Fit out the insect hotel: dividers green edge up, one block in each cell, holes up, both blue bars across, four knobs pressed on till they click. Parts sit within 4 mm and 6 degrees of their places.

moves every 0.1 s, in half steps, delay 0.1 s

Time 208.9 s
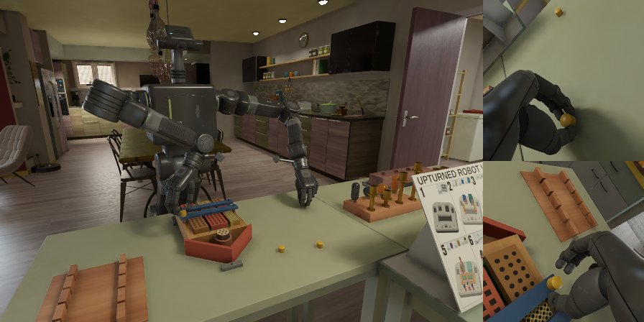C515 R453590445497600499442498419034t515522625i524571625m507571625r490540566l479539560e408506436 L563611500500600500477501597011t515469624i524443625m506443625r490460559l479460554e561526593

R538468490501476498500 L468440488500498500500
R560484483501462498500 L453432483502496501500r499499499l500499498
R586494476500448500500 L436428477502496501500
R602498471500440500500 L420430471500496500500
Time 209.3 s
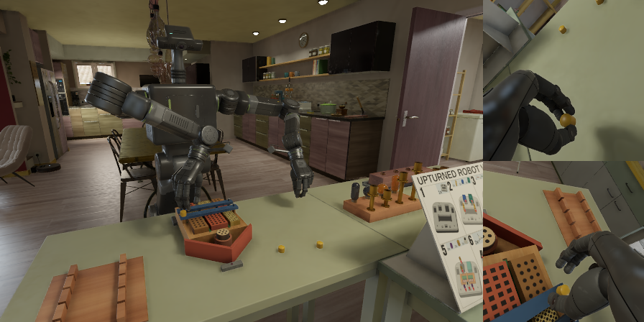C515 R463585442498600500460499408035t515522625i524572625m507572625r490540566l479539560e410501437 L555598498500600500475500597011t515469624i524443625m506443625r490459557l478459552e561524595

R610500468499436497500e529514508 L415438468500494500500r500499499
R610500468499434497500e520518505 L412450467500494500500
R610504468501432498500 L411464464500494500500
R610512468501432498500 L407484467502494501500e504542426
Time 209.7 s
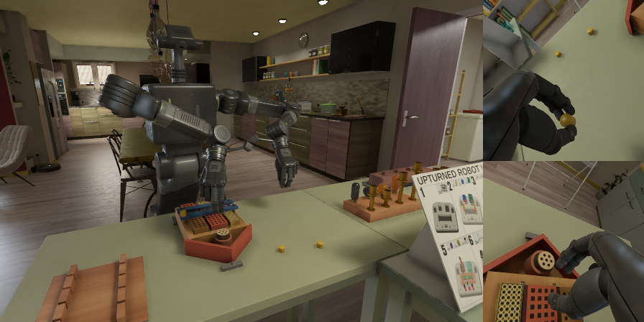C515 R486585436498600499505499400035t515522625i524572625m507572625r490540566l479539560e417502439 L538587491500600500471500596011t515469624i524443625m506443625r490458556l478459551e562526588

R615522468500432496500 L410488466500492500500e498538416
R613544467499432497500 L409498468500494500500e491544411
R610562468501434498500 L409500468500494500500e485550405
R607562471501436498500 L412498467500494500500e477548403
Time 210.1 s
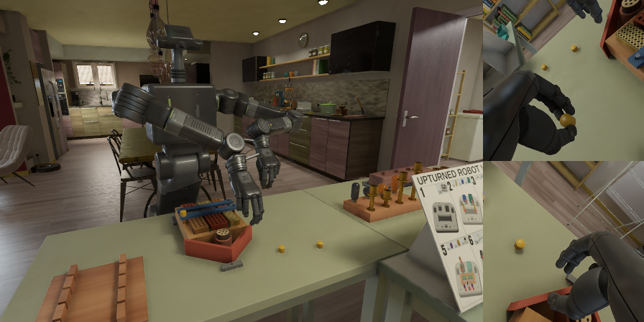C515 R510592429498600499551500414035t515522625i524572625m507572625r490540566l479539560e425508442 L520586484500600500467500594011t515469624i524443625m506443625r490458556l478459551e562535571

R592558477500446496500e548588538 L411498468501494498500e468546399
R573552481500456496500e541594543 L410500470501494498500e459544399
R540538487499474497500e527572536 L414502470500494500500e455538408
R520520492499486497500e515542523 L422504472500494500500e455532421
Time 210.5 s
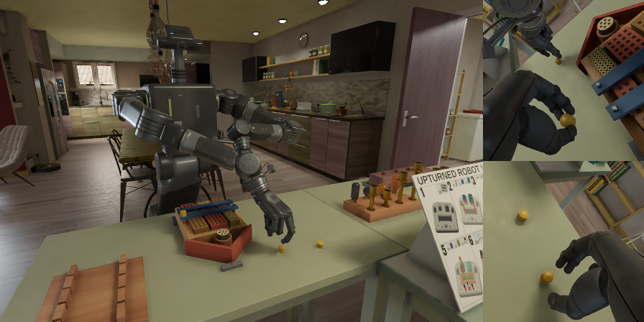C515 R528604424499600500578501438035t515522625i524572625m507572625r490540566l479539560e435525450 L502586477500600500462500593011t515469624i524443625m506443625r490458556l478459551e556545550

R505508498 L438508480500496500500
L454508486
L473508491500498500500
L487504495
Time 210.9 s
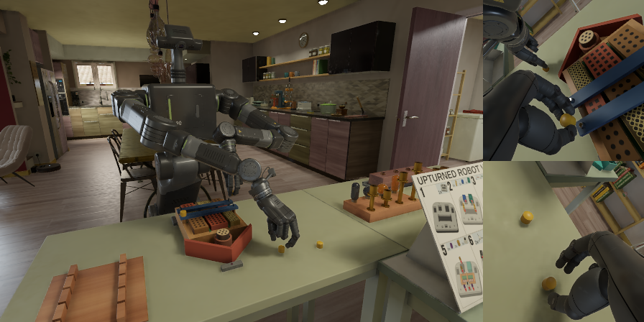C515 R530606423500600499581500441035t515522625i524572625m507572625r490540566l479539560e437530453 L490587473500600500460500592011t515469624i524443625m506443625r490458556l478459551e547551537

L494500499
hold
R497498501 L497498501
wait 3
R499496502
hold
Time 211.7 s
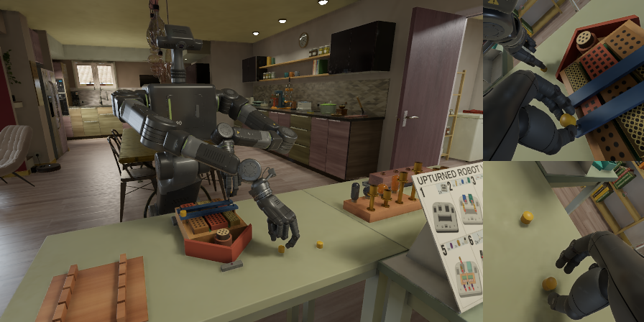C515 R530606423500600499580500441035t515522625i524572625m507572625r490540566l479539560e437530453 L489588472500600500459500591011t515469624i524443625m506443625r490458556l478459551e546552535

R498496504 Lt500490498r500499499
hold
hold
hold
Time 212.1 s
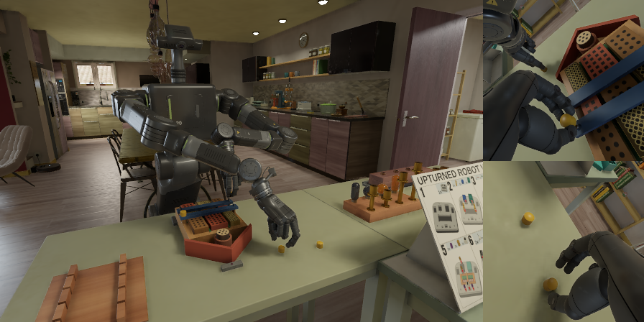C515 R530606424500600499580500441035t515522625i524572625m507572625r490540566l479539560e437530453 L489588472500600500459500591011t515469624i524443625m506443625r490457556l478459551e546552535

L496502503499500502500
L496504504498500504500
L495506506500500504500
L495504506500500504500
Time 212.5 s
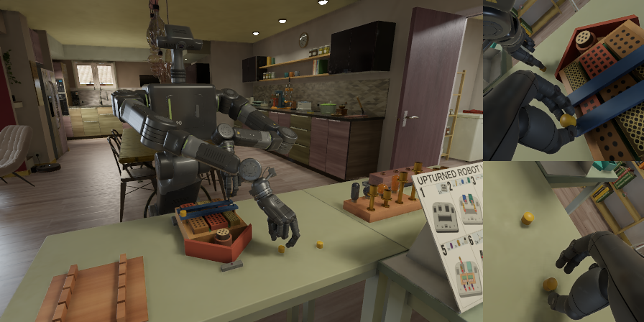C515 R530606424500600499580500441035t515522625i524572625m507572625r490540566l479539560e437530453 L489589472499600500459500591011t515469624i524443625m506443625r490457556l478459551e546552536

hold
hold
hold
hold
L497500501502500501500
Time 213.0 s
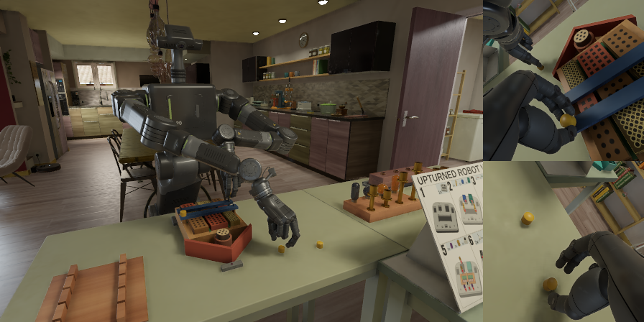C515 R530606424500600499580500441035t515522625i524572625m507572625r490540566l479539560e437530453 L489589473497600500459499591011t515469624i524443625m506443625r490457556l478459551e547553537

L497502501
L497504501
L497506501
L497508501
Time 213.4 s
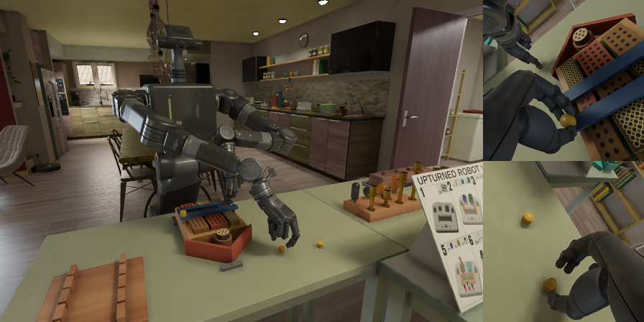C515 R530606424500600499580500441035t515522625i524572625m507572625r490540566l479539560e437530453 L488590473496600501459498591011t515469624i524443625m506443625r490457556l478459551e546553538

L497508501
L497508501
L497504501
hold
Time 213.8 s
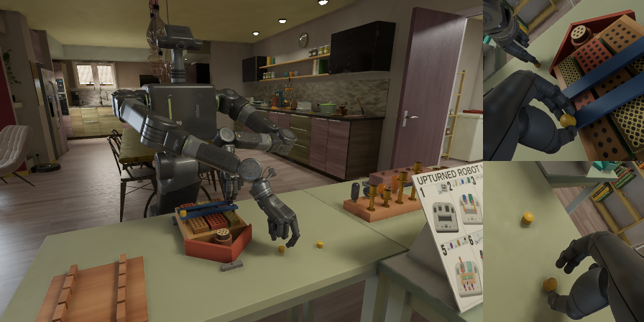C515 R530606424500600499580500441035t515522625i524572625m507572625r490540566l479539560e437530453 L488592473496600501459498591011t515469624i524443625m506443625r490457556l478459551e546554538

L497498501
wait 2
Lt500494499i499503499m500502499
L497500501t500501500i500501500m500501500
Li500499500m500499500
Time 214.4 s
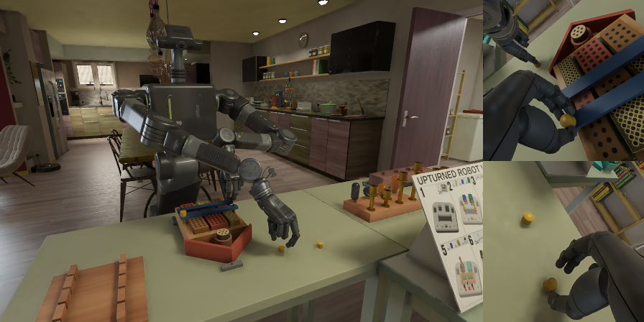C515 R530606424500600499580500441035t515522625i524572625m507572625r490540566l479539560e437530453 L488593473496600501459498591012t515470625i524443625m506442625r490457556l478459551e546554538

Lt500501500i500498500m500498500
L497496501t500502500i500497500m500497500
L497492501t500503500i500497500m500497500
L497482501t500506500i500490500m500491500r500501504l500500503
L498476499t500504500r500501503l500501503
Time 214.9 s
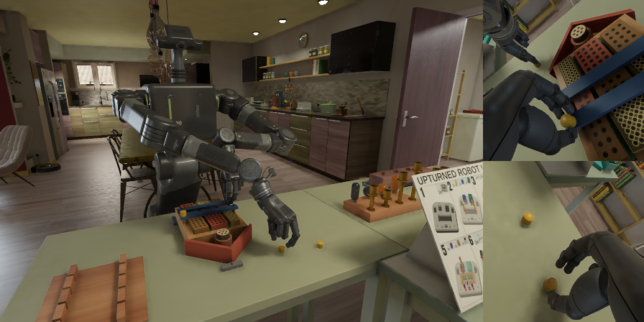C515 R530606424500600499580500441035t515522625i524572625m507572625r490540566l479539560e437530453 L488592473496600501459498591018t515473625i524440625m506439626r490457556l478459551e546554538

L500476496499500497500t500501500r500502506l501502506
L503480490500500496500r500501504l500501503
L506488483500500496500r500500504
L508496479500500496500r500500503l500500502e502488487
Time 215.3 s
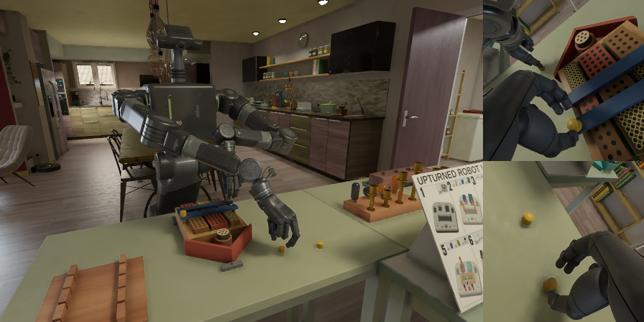C515 R530606424500600499580500441035t515522625i524572625m507572625r490540566l479539560e437530453 L489588472498600500459499591030t515476625i524431625m506431626r490459562l478460556e546552536

L505500485
L503504490499500497500r500500502
L499508497r500500502l501500502
L497510501r500501501
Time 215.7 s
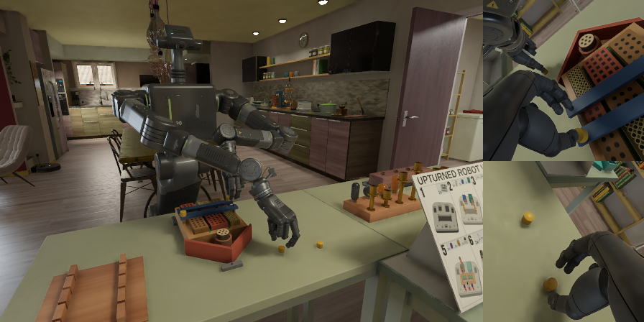C515 R530606424500600499580500441035t515522625i524572625m507572625r490540566l479539560e437530453 L491588469500600500459500591029t515476625i524431625m506431626r490459565l478460558e546551535

L497514501r500501501
L497520501t501500500
L499526502
L501530503t502499500
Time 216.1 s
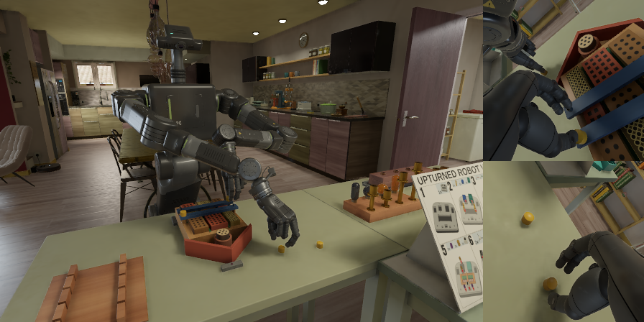C515 R530605424500600499580500441035t515522625i524572625m507572625r490540566l479539560e437530453 L491589468500600500460500591030t514476624i524431625m506431626r490460566l479460559e546551535

L501532503
L501534503t503498501
hold
Lt504498501
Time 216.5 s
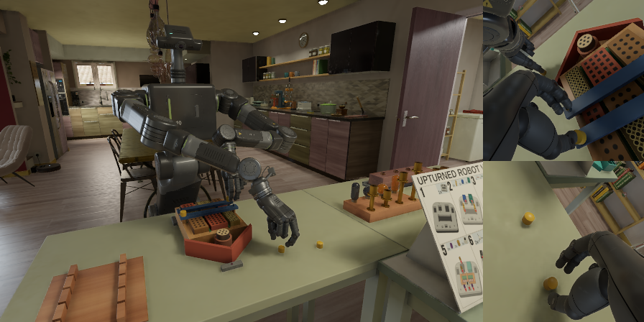C515 R530605424500600499580500441035t515522625i524572625m507572625r490540566l479539560e437530453 L491589468499600500460500592030t513476624i524431625m506431626r490460566l479460559e546552535

Lt504498501
Lt505497501
L501532503
L501524503
L501514503t506497502
L499502502
L498494504t505498501
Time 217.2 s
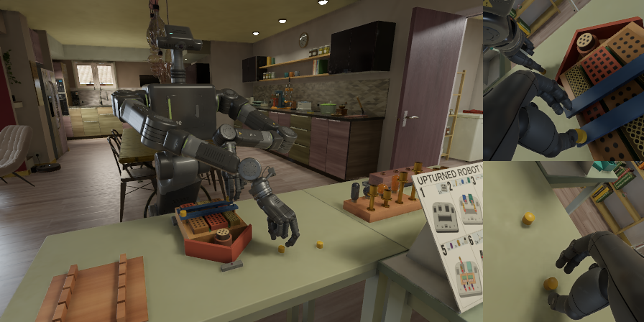C515 R530605424500600499580500441035t515522625i524572625m507572625r490540566l479539560e437530453 L491589469499600501460499592029t514475624i524431625m506431626r490460566l479460559e546551535

L494492508
L491492513497500501500t500500499
L487496521498500504500t497502499
L487502522500500504500t496502499
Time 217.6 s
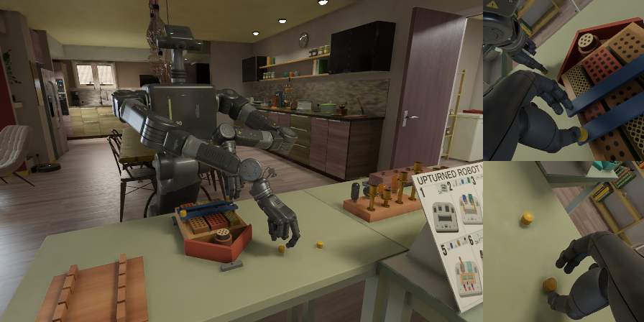C515 R530606423500600499580500441035t515522625i524572625m507572625r490540566l479539560e437530453 L490588470499600500460499591027t519473625i524431625m506431626r490460566l479460559e546552535

L489510517
L494518508e502502505
L496520503
L497516501
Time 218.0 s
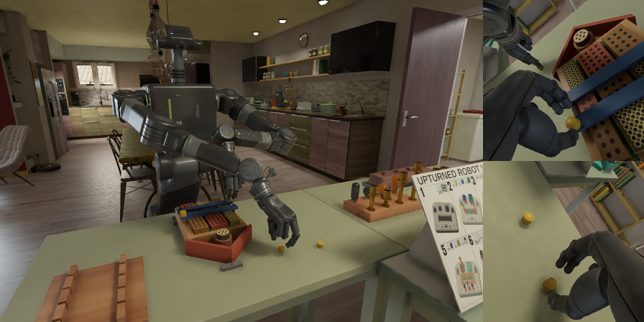C515 R530606424500600499580500441035t515522625i524572625m507572625r490540566l479539560e437530453 L489590473497600500460499591029t515475624i524431625m506431626r490460566l479460559e546553537

L497510501502500501500
hold
hold
hold
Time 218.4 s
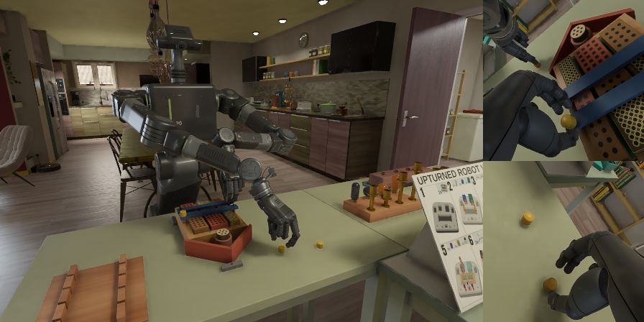C515 R530606424500600499580500441035t515522625i524572625m507572625r490540566l479539560e437530453 L489593473497600501460498591029t515475624i524431625m506431626r490460566l479460559e546554538

L497500501t500495500i500505500m500506500
hold
Lt500495500i500505500m500506500
Lt500496500i500505500m500506500
Lt500501500i500505500m500506500
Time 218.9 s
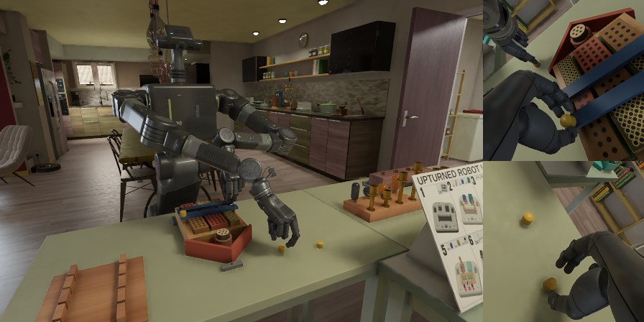C515 R530606424500600499580500441035t515522625i524572625m507572625r490540566l479539560e437530453 L488593473497600501460498591018t515471625i524437625m506438626r490460566l479460559e546554538

Lt500501500i500506500m500506500
Li500506500m500501500
L497496501i500506500
Li500506500
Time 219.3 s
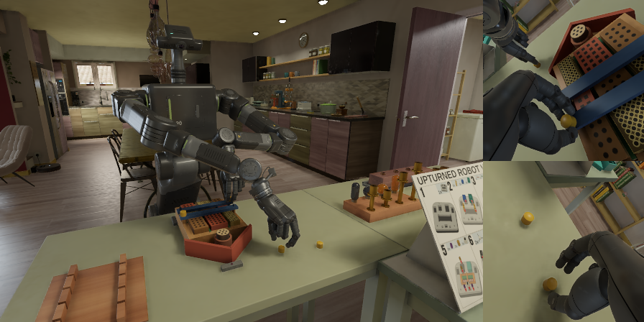C515 R530606424500600499580500441035t515522625i524572625m507572625r490540566l479539560e437530453 L489593473497600501460498591014t515472625i524443626m506442626r490460566l479460559e546554538

L496496503t500494499i499502499m500504499r500500499
L496496503t500492498i498503498m500506498r500500497l500500498
Lm500505498
Li499505498r500500497l500500497
